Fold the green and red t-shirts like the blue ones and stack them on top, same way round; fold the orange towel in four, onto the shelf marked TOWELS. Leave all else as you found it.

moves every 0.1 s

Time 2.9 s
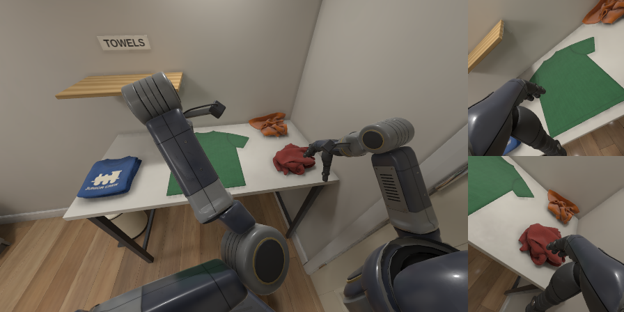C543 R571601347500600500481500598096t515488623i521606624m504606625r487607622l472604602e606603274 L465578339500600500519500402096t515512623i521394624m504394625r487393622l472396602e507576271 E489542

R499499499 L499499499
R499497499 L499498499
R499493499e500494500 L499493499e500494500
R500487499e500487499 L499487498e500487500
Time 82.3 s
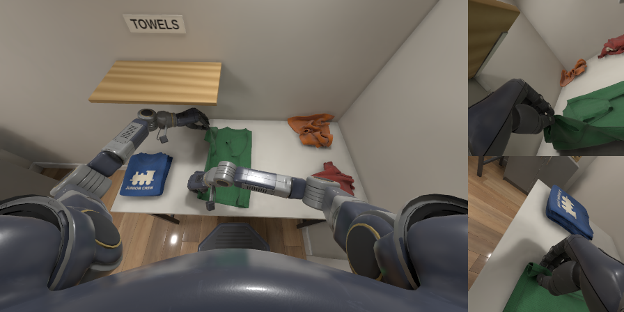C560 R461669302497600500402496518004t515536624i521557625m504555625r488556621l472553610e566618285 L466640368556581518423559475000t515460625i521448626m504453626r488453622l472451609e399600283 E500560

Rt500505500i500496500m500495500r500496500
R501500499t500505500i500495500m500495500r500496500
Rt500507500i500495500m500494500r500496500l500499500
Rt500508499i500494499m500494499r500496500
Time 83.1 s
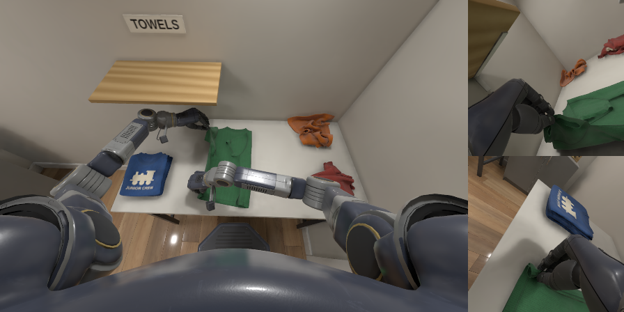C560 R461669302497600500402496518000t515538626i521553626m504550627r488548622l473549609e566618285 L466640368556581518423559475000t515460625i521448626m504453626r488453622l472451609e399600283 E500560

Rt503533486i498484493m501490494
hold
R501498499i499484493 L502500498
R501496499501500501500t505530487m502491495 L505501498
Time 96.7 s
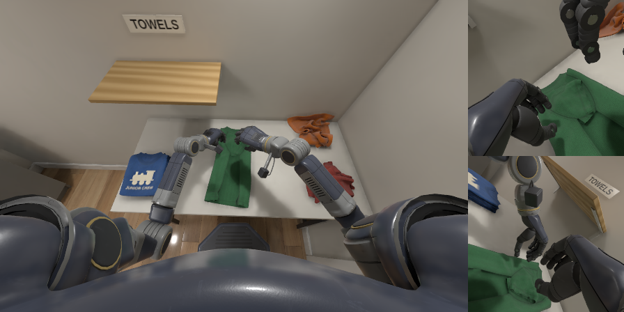C560 R509633343478590537425460552026t515526624i521568625m504567625r488568621l472570609e588621255 L483657356526596513469521407026t515474624i521433625m504433625r488432622l473430609e439630253 E500560

R524490530499513504500e472514498
R526495525498513504500e471513497
R528501521497514505500e472512495
R530507516495514505500e473511494
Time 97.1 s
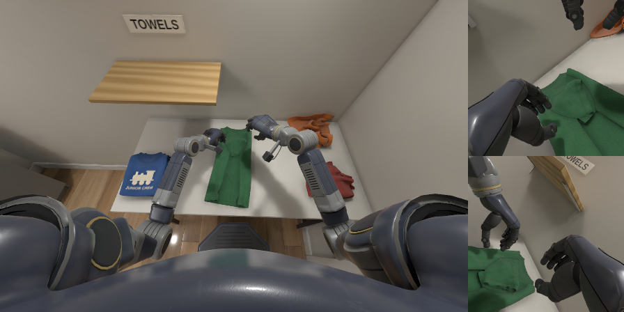C560 R520631355479590538440457567026t515526624i521568625m504567625r488568621l472570609e576627254 L483657356526596513469521407026t515474624i521433625m504433625r488432622l473430609e439630253 E500560

R530512510493513505500e473509494
R529516504492512505500e475507493
R528520499491511504500e477505492
R526522495491510504500e479504492
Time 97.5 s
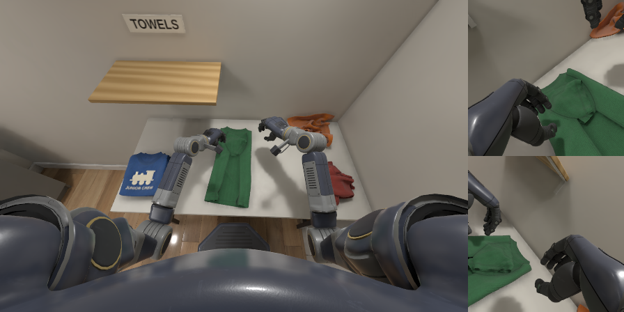C560 R533638357479593531456463582026t515526624i521568625m504567625r488568621l472570609e565630250 L483657356526596513469521407026t515474624i521433625m504433625r488432622l473430609e439630253 E500560

R523524492491509504500e482503492
R520523490491508504500e484502492
R517522489492507503500e487501493
R514520488493506502500e489501494
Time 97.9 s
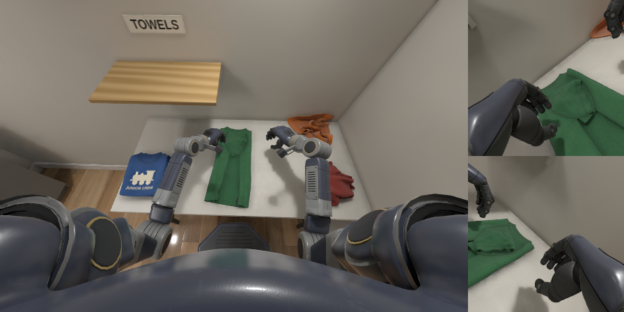C560 R542649353476595521469472591026t515526624i521568625m504567625r488568621l472570609e558631246 L483657356526596513469521407026t515474624i521433625m504433625r488432622l473430609e439630253 E500560

R512517489494505502500e491501495
R508513490495503502500
R505509493496502501500
R503504496
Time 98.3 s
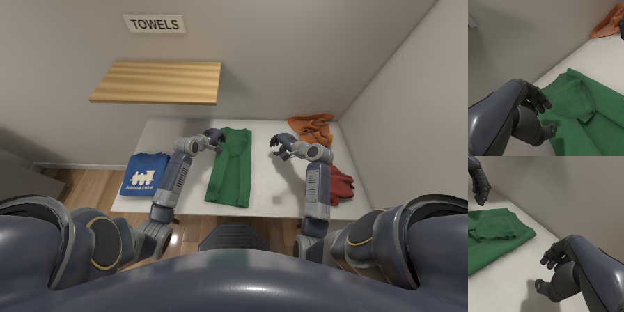C560 R546655349475596515474479594026t515526624i521568625m504567625r488568621l472570609e554631244 L483657356526596513469521407026t515474624i521433625m504433625r488432622l473430609e439630253 E500560

R501501498
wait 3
R500499499
hold
R500498499
hold
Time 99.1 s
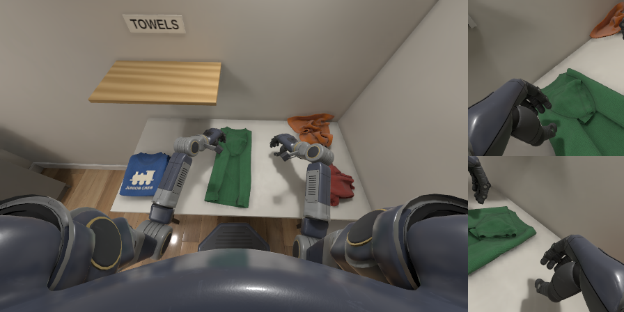C560 R546655349475596514475479594026t515526624i521568625m504567625r488568621l472570609e554631244 L483657356526596513469521407026t515474624i521433625m504433625r488432622l473430609e439630253 E500560

hold
R499500500t500498500i500501500m500502500r500502500l500502500 L500500500t500501500i500498500m500498500r500499500l500498500
R495500503500501500500t500491500i500509500m500509500r500509500l500509500 L500500503t500509500i500491500m500491500r500491500l500491500
R489500508499502500500 L501499508
R481500516499503500500 L501500516499500500500
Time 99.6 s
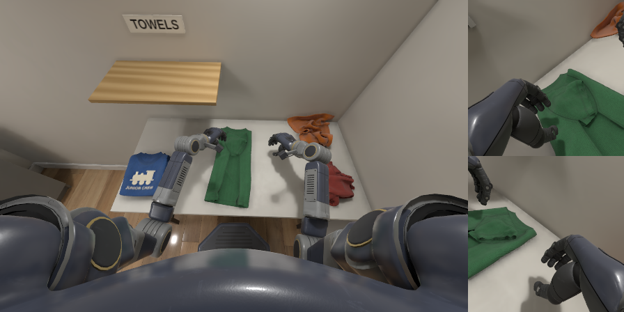C560 R544656351475596514476480595039t515520624i521574625m504574625r488574621l472577609e555631245 L483657358526596513469521407039t515480624i521426625m504426625r488425622l472423609e438630256 E500560

R475501523499504500500 L501502523498500501500
R471503528498504500500 L501503527498500501500
R471504530498505500500 L501503529498499501500
R473505531498505499500 L501505528498499500500
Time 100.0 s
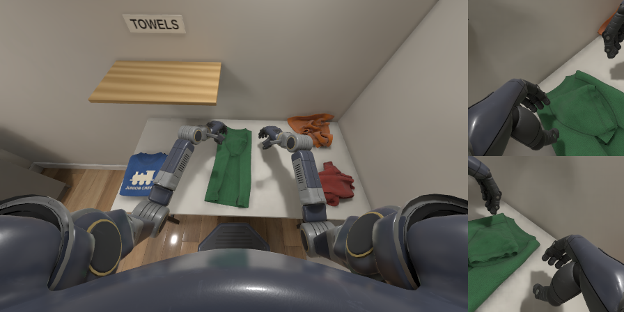C560 R532657362476596512482483597043t515518624i521576625m504576625r488576621l472579609e563630256 L484658369525596509469517406044t515483624i521424625m504424625r488423622l472422609e434626269 E500560

R475506531498505499500 L502506527498500500500
R477507531499506500500 L501507527498500501500
R480509531498505500500 L501508526498500501500
R484513530496503500500 L501510523496500502500
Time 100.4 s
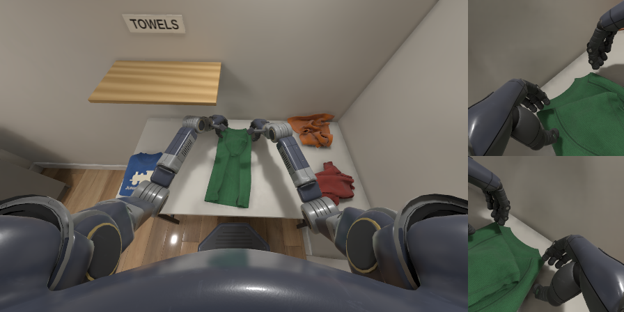C560 R522661376478597511489487598043t515517624i521576625m504576625r488577621l472579609e565625272 L484662381524597505469513406044t515483624i521424625m504424625r488423622l472422609e434620282 E500560

R488515528494501500500 L501511520495500502500
R493512520495501500500 L501509515496500502500
R496507511497501500500 L500505508497500501500
R498503504498500500500 L500501502
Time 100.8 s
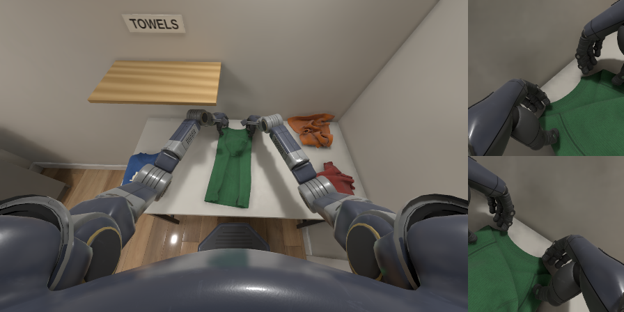C560 R518666384478598504490494599043t515517624i521576625m504576625r488577621l472579609e563619284 L485666388522598499469506405044t515483624i521424625m504424625r488423622l472422609e437614291 E500560

hold
hold
hold
hold
hold
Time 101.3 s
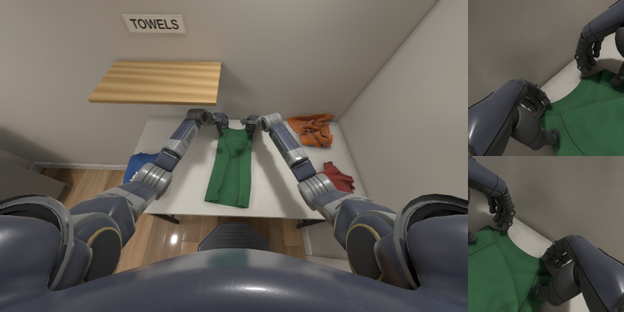C560 R518667386478598502490495599043t515517624i521576625m504576625r488577621l472579609e563618286 L485666388522598499469505405044t515483624i521424625m504424625r488423622l472422609e437614291 E500560

R500501499 L500502499
R500503498 L500504499
R500505498 L500505499
R500506499 L500505499
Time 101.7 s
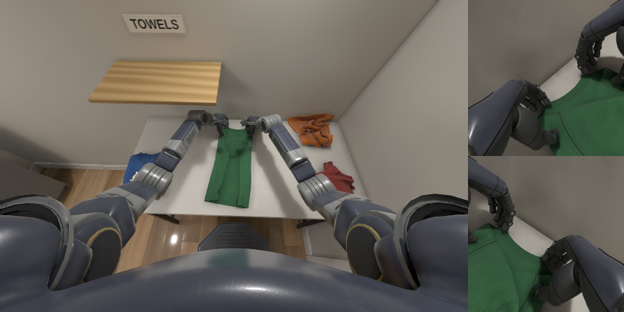C560 R518668385478598503490495599043t515517624i521576625m504576625r488577621l472579609e563618285 L485668388522598499469506405044t515483624i521424625m504424625r488423622l472422609e437614292 E500560

R500506499 L501505499
R500504499 L501504499
Rt500500501
R500503499
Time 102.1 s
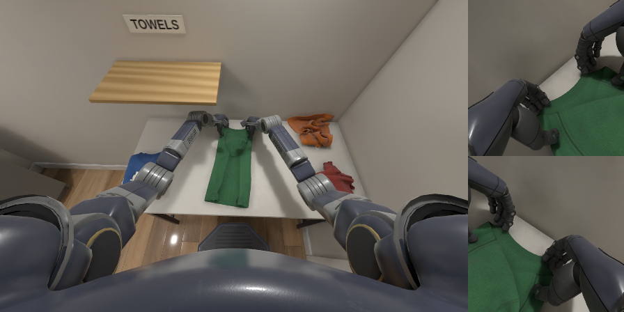C560 R518669386478598503490495599043t515517624i521576625m504576625r488577621l472579609e563618286 L485669389522598499469506405044t515483624i521424625m504424625r488423622l472422609e438613293 E500560

hold
hold
R500504497t500505500i500496500m500496500r500496500l500496500 L499503497t501495500i500504500m500504500r500505500l500505500
R500504496i500495500m500495500l500495500 L499503496i500505500l500506500
R500504495t500505500i500495500r500496500l500495500 L499502495m500504500r500505500
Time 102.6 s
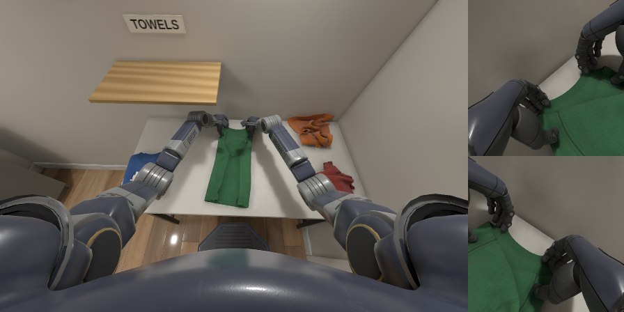C560 R518669386478598502490495599039t516519625i521573625m504573625r488574621l472576609e563618286 L485669388522598499469505405039t515481624i521427625m504427625r488427622l472425609e437614292 E500560

R500504495t499505500i500495500m500495500r500496500l500495500 L499502496t500496500i500505500m500504500r500506500l500505500
R500504495t499505500i500495500m500495500r500496500l500495500 L499502496i500505500m500504500r500506500l500505500
R500504495i500495500r500496500l500495500 L499502496t500498500m500504500r500506500l500505500
R500504495t500505500i500495500m500495500r500496500l500495500 L499502495t500497500i500505500m500504500r500506500l500505500
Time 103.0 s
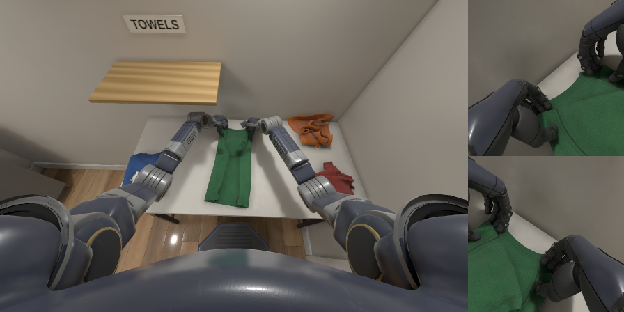C560 R518669384478598502490495599028t515524625i521567625m504567625r488569621l472570609e563619285 L484669387522598499469506405029t515476624i521433625m504431625r488433622l472431609e437615291 E500560

R500504495t500505500i500495500m500495500r500496500l500495500 L499502495i500505500m500504500r500506500l500505500
R500503495t500505500i500495500r500496500l500495500 L499502496t500498501i500505500m500504500r500506500l500505500
R500503495t500505500i500495500m500495500r500496500l500495500 L499502496t500498501i500505500m500504500r500506500l500505500
R500504495t500505500i500495500m500495500r500496500l501495500 L499502495t500498501i500505500m500504500r500506500l500505500
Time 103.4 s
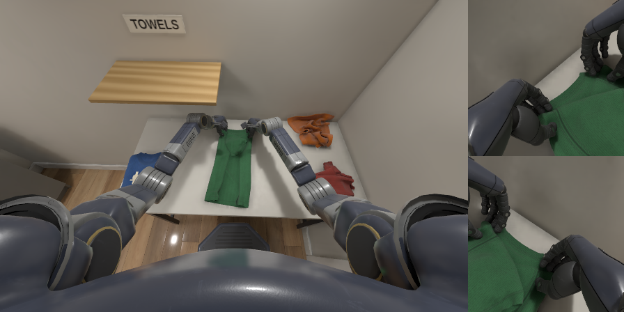C560 R518669383478598503490495599017t516529625i521562626m504562625r488564621l472564609e563620283 L484669386522598499469506405020t516472624i521438625m504436625r488440622l472437609e436616290 E500560

R500503495t499505500i500494500m500495500r500496500l501495500 L498502495t499497500i500505500m500504500r500506499l500505500
R500503495t499505500i500494500m500495500r500496500l500495500 L498502495t499496500i500505500m500505500r500506499l500505500
R500504495t499505500i500494500m500495500r500496500l500495500 L499502495t499496500i500505500m500505500r500506500l500505500
Rt499506500i500493500m500494500r500496500l500495500 L499502496i500506500m500505500l501505500
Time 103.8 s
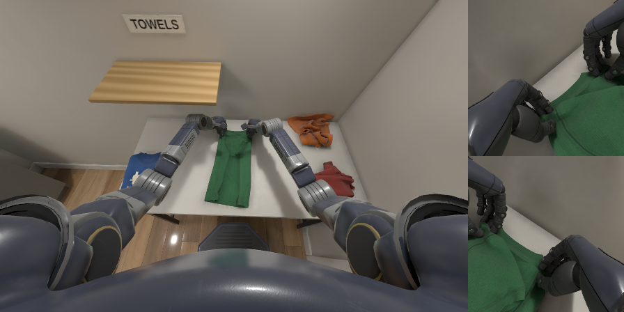C560 R518669382478598503490495599008t516534625i521556626m504558626r488560621l472558609e563621282 L483669385522598499469506405011t516468624i521443626m504440625r488446621l472443609e436617288 E500560

Rt499506499i500493499m500494499r500495500l500495500 Lt499497501i500506500m500505500r500505500l501505500
R501504497t499507499i500493498m500494499r500495500l500495500 Lt499496500i500507499m500506499r500505499l500505500
Rt499503499m500493499r500495500l500495500 Lt499495500i500507498m500507499l500504500
Rr500495500 Lt499493499m500507499r500502500l500503500
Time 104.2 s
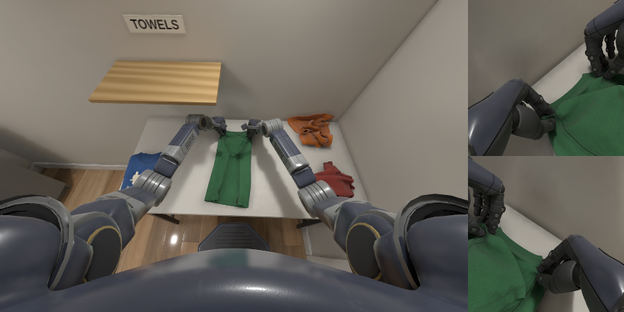C560 R518669382478598503490495599001t516536625i521551626m504553626r488554622l472551609e563621282 L483669385522598499469506405004t516465625i522449626m503444626r488453621l472450609e436617288 E500560

Rt499504499i500498500m500498499r500493500 Lt499498499m501507499
Rt500514496i499494498m500497498r500494500 Lt499496499i499501500m501503499
Rt501524491i498489495m501495496 Lt500486496i499507498m501504498
Rt502529488i498485494m501493496 Lt502477491i498511495m500506496
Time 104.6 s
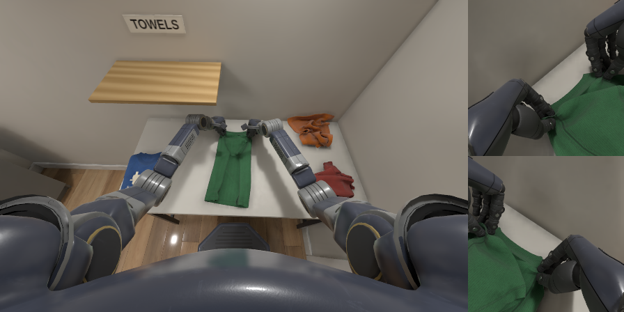C560 R518669381478598503490495599000t516537625i521551626m504552626r487548622l472549609e563621282 L483669385522598499469506405002t516465625i521450626m504446626r488453622l472451609e436617288 E500560

Lt502471488i498515494m500508496
Ri500484493
hold
Li497516493m501508496
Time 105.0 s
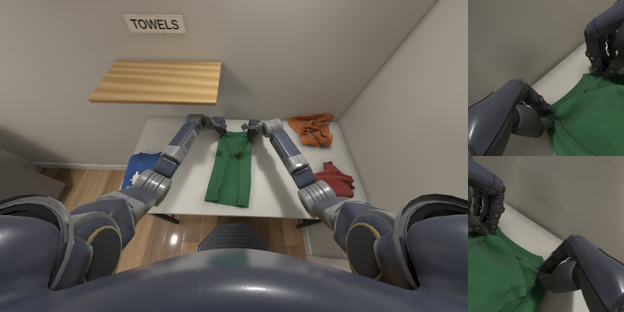C560 R518669381478598503490495599000t515538625i516552626m504552625r488548622l472549609e563621282 L483669385522598499469506405000t515461624i522449626m503447626r488453622l472451609e436617288 E500560

Rt503527488 Lt503474489i497516493
hold
hold
R501502498501500499500 L499501498m501509496
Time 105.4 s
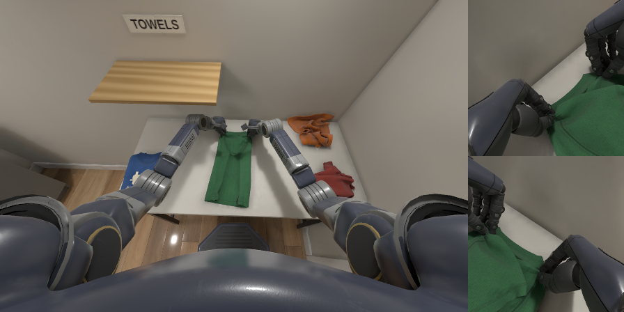C560 R518669381478598503490495599000t515539625i517552626m504552625r488548622l472549609e563621282 L483669385522598499469506405000t514459624i522449626m504447626r488453622l472451609e436617288 E500560

R501500497502500499500 L499499497501500500500i497517493
R500495496504500500500m500493496 L499495496504500499500
R500491494506500501500 L499490494506500498500
R500486492508500501500 L498486492507499498500
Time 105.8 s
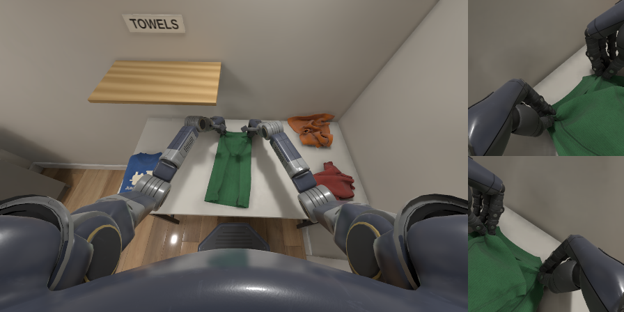C560 R518667380478597508490489599000t515539625i517553626m504552625r488548622l472549609e563623277 L483667383523597504469511406000t515460624i524450625m504448626r488453622l472451609e435619283 E500560

R500484490508500501500 L498483491508499498500
R500484489508500501500 L498483490508500497500
R499484489508500501500 L499484489508500497500
R498484488507500500500 L499485488507500498500
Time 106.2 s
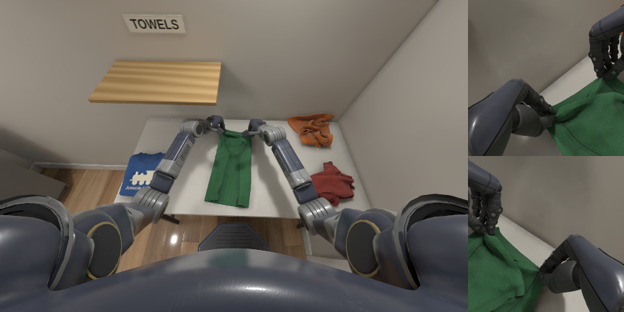C560 R518660376476595520490477597000t515539624i517553626m504552625r488547622l472549609e563627268 L483660380527595515470523407000t515460624i524451625m504448626r488453622l472451609e434624275 E500560

R499483486506500500500 L498484486505500498500
R499482483504500500500 L498482483504500499500
R498481481503500501500 L498481481503500499500
R498481479504500501500 L498480479503500499500
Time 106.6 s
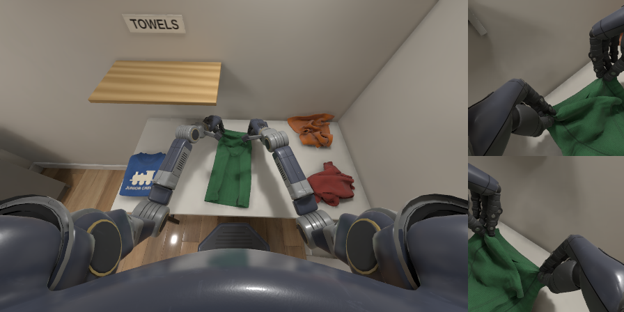C560 R517653370476593527490470595000t515539624i517553626m504552625r488547622l472549609e560629260 L482653373529593522471530409000t515460624i524451625m504448626r488453622l472451609e435627266 E500560

R498482477504500500500 L497481478503500499500
R497484476503500500500 L497484477503501499500
R497486476503500500500 L498487476503501499500
R498491476503500500500 L498491476503500499500
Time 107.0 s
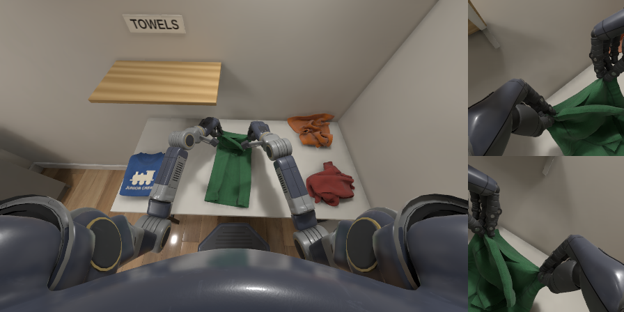C560 R516646360476592532491465593000t515539624i517553626m504552625r488547622l472549609e556631249 L481646364530592526471535411000t515460624i524451625m504448626r488453622l472451609e438630256 E500560

R498495476502500500500 L498495476503500499500
R497498476 L497498476
R497500475501500500500 L497499476
R497500474 L497500475
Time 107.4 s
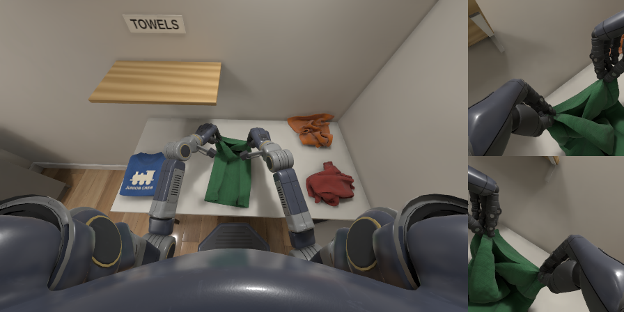C560 R515644350476591534491463592000t515539624i517553626m504552625r488547622l472549609e551631237 L480644354531591529471538412000t515460624i524451625m504448626r488453622l472451609e444631244 E500560

R497500474 L497500474
R498500474 L498500474
R498500474 L498500474
R497499474e485489471 L497500474
